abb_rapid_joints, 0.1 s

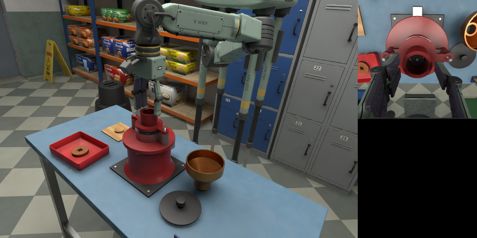R joints -56 112 84 86 69 97 -31, 759 97 233, 0 0 -100, 2 100 0, 57. Torso joints 607. Camera 1177 531 512, -70 -54 -47, -63 78 5
MoveAbsJ [-56.4,111.8,84.1,85.9,68.6,96.9,-31.1], vmax, fine, tool0;
g_MoveTo 57.3;
Set_torso [606.8];

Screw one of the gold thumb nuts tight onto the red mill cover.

MoveAbsJ [-57.5,114.3,82.5,89.1,65.6,97.2,-40.4], vmax, fine, tool0;
g_MoveTo 37.3;
